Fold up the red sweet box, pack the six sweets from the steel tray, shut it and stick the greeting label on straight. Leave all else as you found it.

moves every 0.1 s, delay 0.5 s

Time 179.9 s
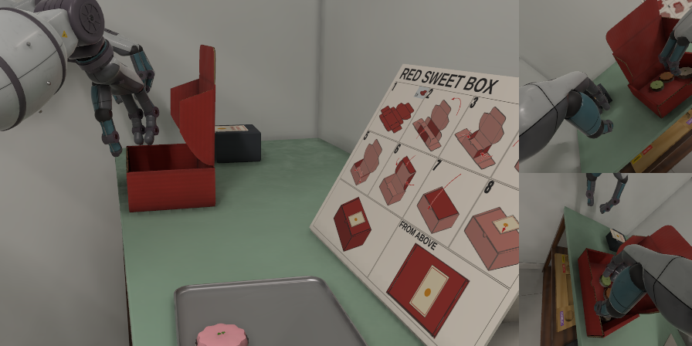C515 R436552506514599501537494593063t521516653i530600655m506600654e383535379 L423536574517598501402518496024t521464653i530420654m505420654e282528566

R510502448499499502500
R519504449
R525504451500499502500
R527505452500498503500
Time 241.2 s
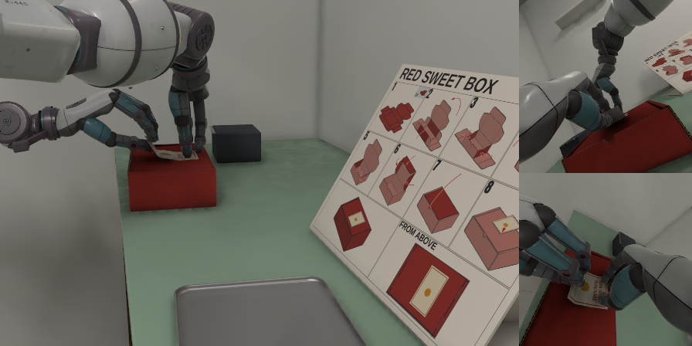C515 R462557523500600500507500600024t521536654i529581654m506580655e414501396 L444552518581556517445583489000t522452653i530431654m505432655e275558483

R493507499
R498510501 Lt499502500
R499511500 Lt499499501
R499507500 Lt499499501
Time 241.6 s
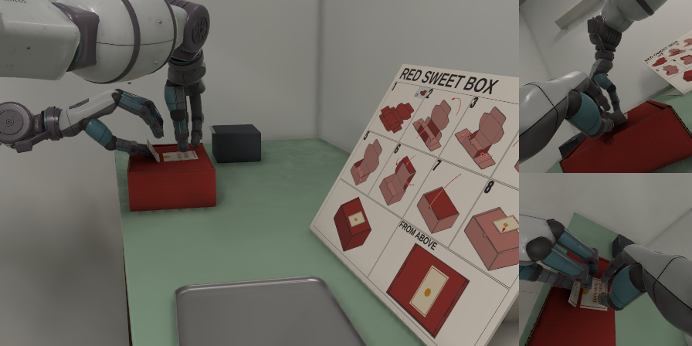C515 R460555522501600500507500600025t522536653i530581654m506580655e414501394 L445552518581556517445583489022t522464653i530421654m506421655e276558483

R499506500 Lt499498501
R500506500 L501501500t499498500
Lt499498500
Lt500498500
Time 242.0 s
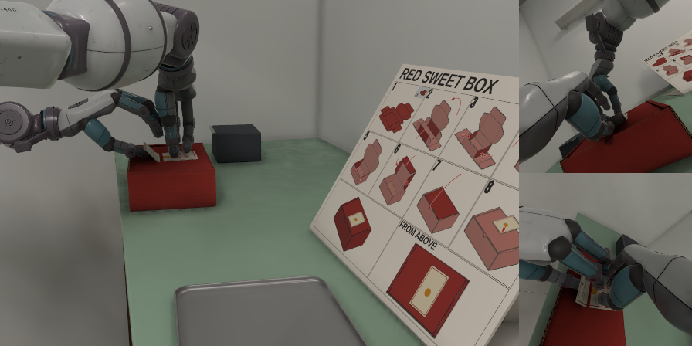C515 R456558522500600500507500600025t522536653i530581654m506580655e413503392 L445553518581556517445583489027t522468652i530421654m506421655e276558483

hold
Ri499499500m500501500 Lt500499500
Lt500499500
L502500501
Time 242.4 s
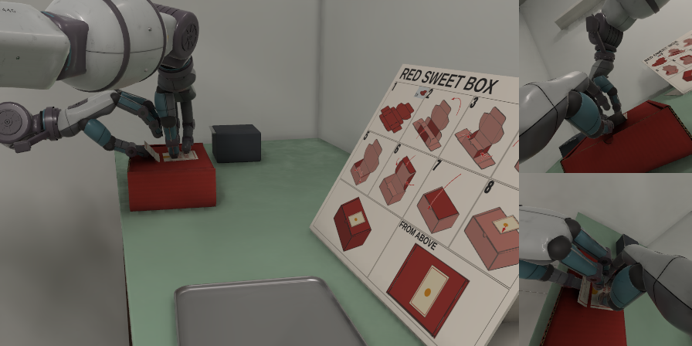C515 R456558522500600500507500600024t521536653i530581654m506580654e412504392 L445553518581556517445583489024t521466653i530421654m506421655e276558483

hold
Rt501499500i500500501
hold
hold
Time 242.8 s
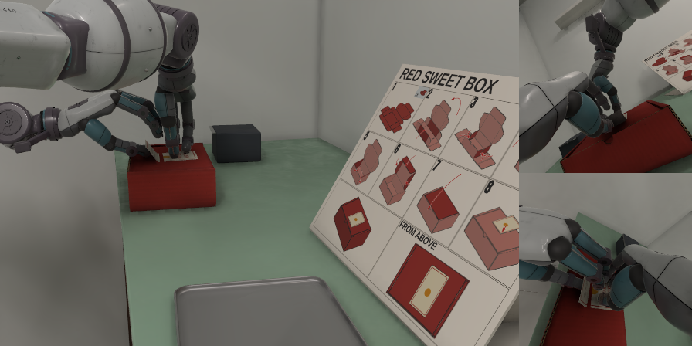C515 R456558522500600500507500600024t521536653i530580654m506580654e412504392 L445553518581556517445583489023t521464653i530421654m506421655e276558483

Rt501500500i501501500
Ri501502500 L499500500
L496500500
Rt501500500 L494499499
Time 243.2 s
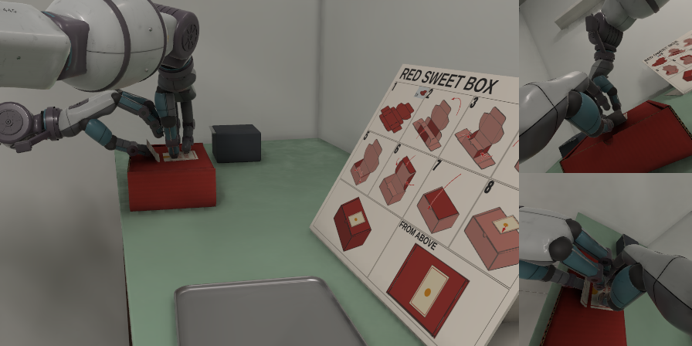C515 R456558522500600500507500600024t521535653i529579655m506581654e412504392 L445553518581556517445583489022t521463653i530421654m506421655e276558483

Ri500502500 L493498499
L492497499t500497499
L491497499
Rt498502500i500499500 L491497498t501495499
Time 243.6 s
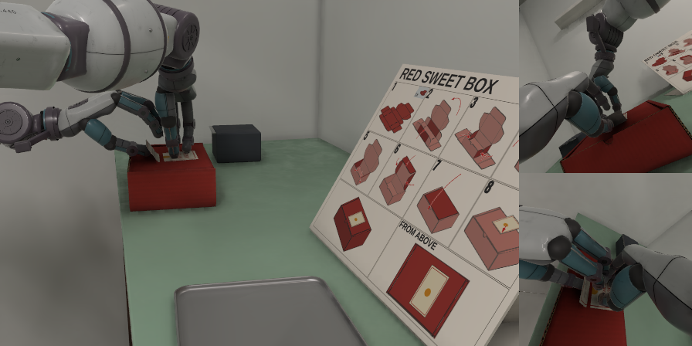C515 R456558522500600501507499600024t521535653i530579655m506581654e412504392 L445553518581556517445583489023t521464654i530421654m506421655e276558483

Rt498505499i500497500m500499500 L490497498t501495498
Rt498508498i500495499m500498499 L487496497t501494498
Rt498506499m500498500 L482493497t500494498
Rt498503500i499500500 L483492497t500493498
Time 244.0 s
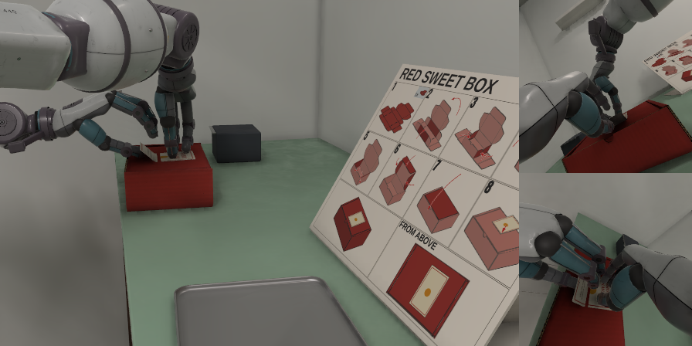C515 R456558522500600500507500600025t524535653i530580654m506580654e412504392 L442553518581556517445583489025t521467654i530421654m506421655e273557483

Rt497499501m500500501 L490494498
Rt496496501i500503501m500501500 Lt500493498
Rt496495501i500503501 Lt500493498
Rt496494501i500504501m500501500
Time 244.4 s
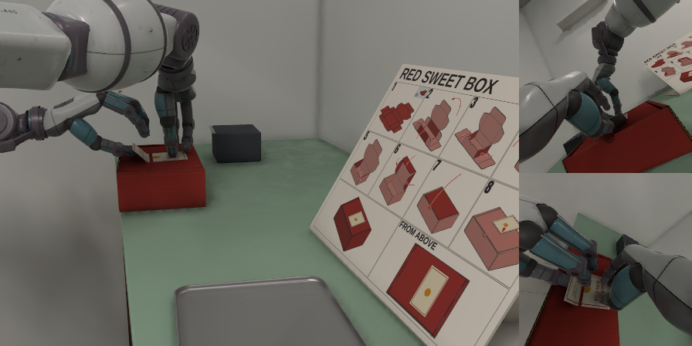C515 R456558522500600500507500600016t524541652i530575653m506578653e412504392 L438552517581556517445583489025t522466654i530421654m506421655e269557482

R501509499e500501497 Lt500494499
R501512499t496494501 Lt500494499
R502514498
Rt496494502
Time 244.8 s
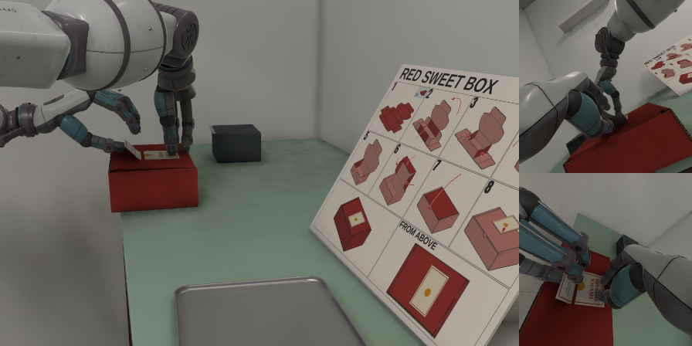C515 R456557522500600500507500600013t525544652i530575653m506579654e412504392 L434551516581556517445583489023t521464653i530421654m506421655e266556481

Rm500501501
Ri500505502
hold
hold
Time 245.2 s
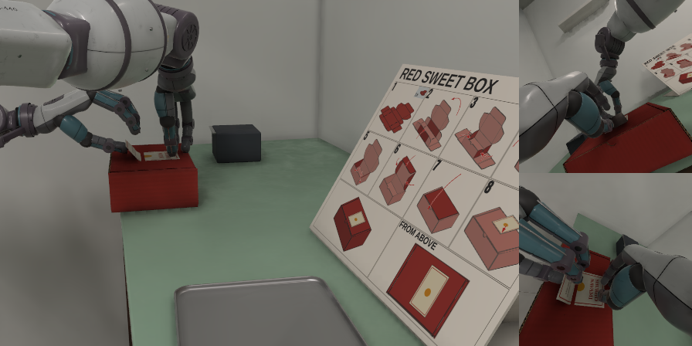C515 R456558522500600501507499600014t525542651i529575653m506579654e413503392 L434551516581556517445583489022t521464653i530421654m506421655e265556481

hold
L500498500e497500507
Lt500495499e496500513
hold
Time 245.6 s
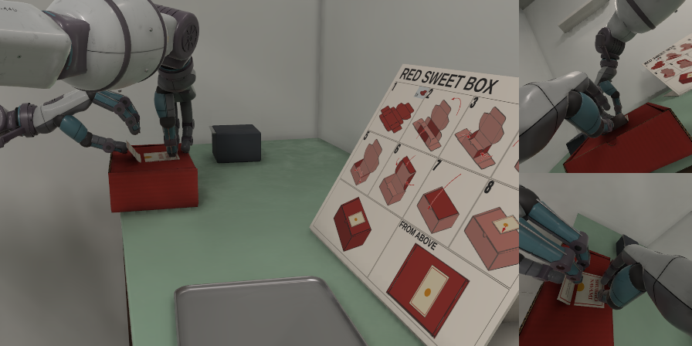C515 R456558522500600501507499600014t525542652i530575653m506579654e413503392 L434551516581556517445583489022t521463653i530421654m506421655e265556481

Lt501496499e497499512
hold
Lt501497499e497499513
Lt500499500
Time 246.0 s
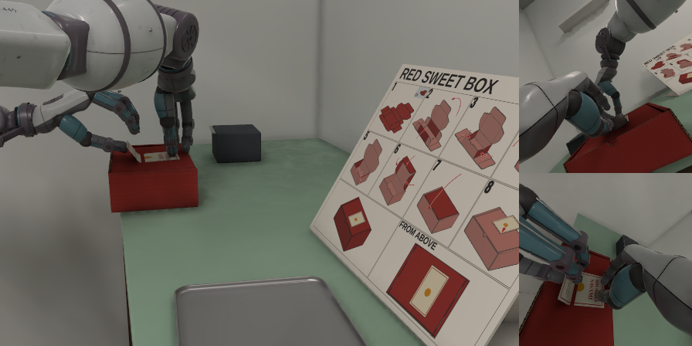C515 R456558522500600501507499600014t525542652i529575653m506579654e413503392 L434551516581556517445583489021t521462653i530421654m506421655e265556482

Lt500503501e497500514
L502501501t500504501
L502501501499501501500e498499516
L502501500499501504500e499498520
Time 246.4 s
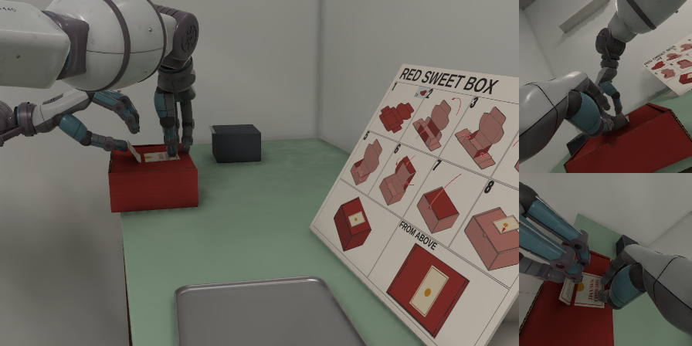C515 R456558522500600501507499600014t525542652i530575654m506579654e413503392 L434550516581556517445583489019t522460653i530421654m506421655e264556487

L501501501499500506500e500498521
L501502501498500506500
L501503501498500506500
L501502500499500507500
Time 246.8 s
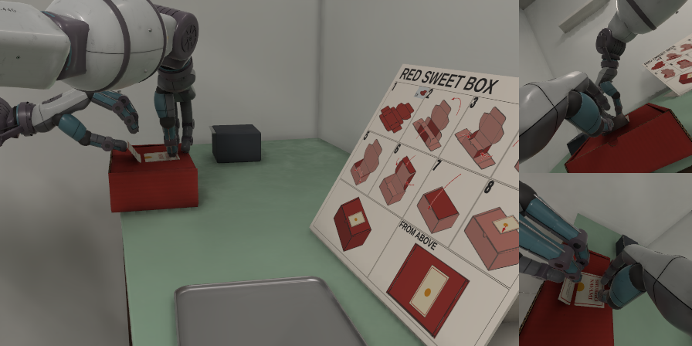C515 R456558522500600501507499600014t525542652i529575654m506579654e413503392 L434550516581556516445583489021t522462653i530421654m506421655e263556491

L501502500499500507500
L501502500499500506500
L501502501499500506500
L501501501499500506500
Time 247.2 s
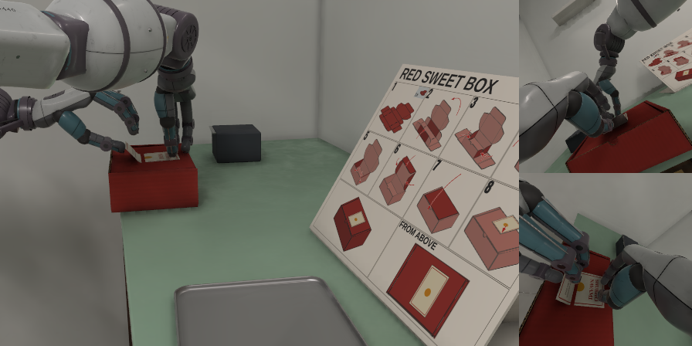C515 R456558522500600501507499600014t525542652i529575654m506579654e413503392 L433551516577562515439578487022t522463653i530421654m506421655e263555499

L501501500499500507500
L501503500498500507500
L501503501499500505500
hold
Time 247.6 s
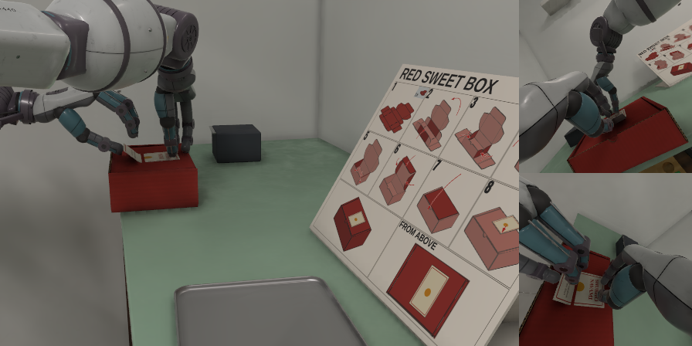C515 R456558522500600501507499600014t525542652i529575654m506579654e413503392 L433552516571569514432572486022t522463653i530421654m506421655e264555505

hold
hold
R501512498
hold
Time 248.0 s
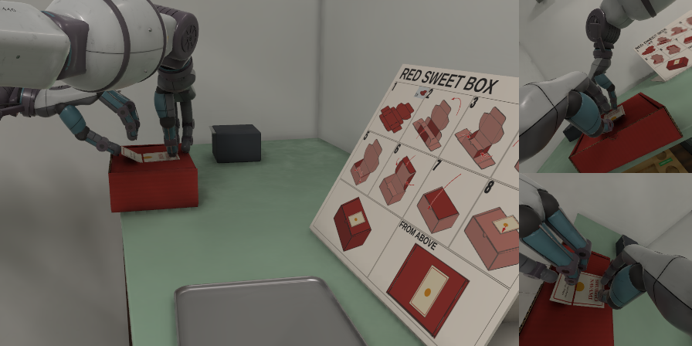C515 R456558522500600501507499600014t525542652i529575654m506579654e413503392 L432552516564576513426565485022t522463653i530421654m506421655e266554511

L502502501
hold
hold
hold
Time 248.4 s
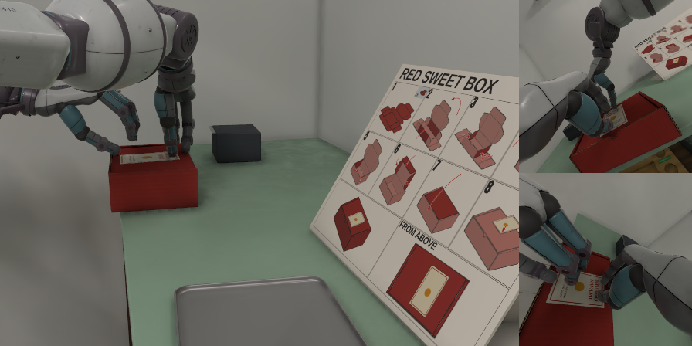C515 R456558522500600501507499600014t525542652i529575654m506579654e413503392 L432552516563576513425565485022t522463653i530421654m506421655e266554512

R501504498t496493501 L489500497t500496500i500502501m500504500
R501496498t496492501i500506501m500503500 L476500494t500495500i500503501m500505500e474495498
R501488498t498493501i500507501m500503500 L472503494t500495500i500505500m500505500e469495494
R500482500t499496500m500503500 L474507495500499499500t500495500i500507500m500505500e472496485
R499489500 L481518496500498498500t499496500i500506500m500505500
R500497500 L489526497500498497500t499496500i500506500m500506500
L497530499500498498500t500496500i500507500m500506500
